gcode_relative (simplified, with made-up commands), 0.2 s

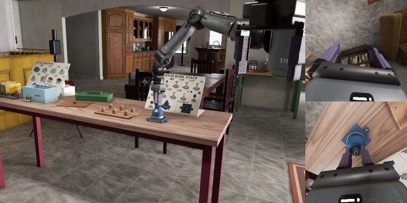R 153 -764 110, 0 0 -100, -10 -100 0, 30. L 623 150 435, 0 0 -100, 0 100 0, 94. Base. Camera 1077 401 487, -59 -77 -24, -80 60 2

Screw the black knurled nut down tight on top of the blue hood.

T1 G91 G1 X0.2 Y-0.3 Z-0.3 A0.0 B0.0 C-23.6 S21.8
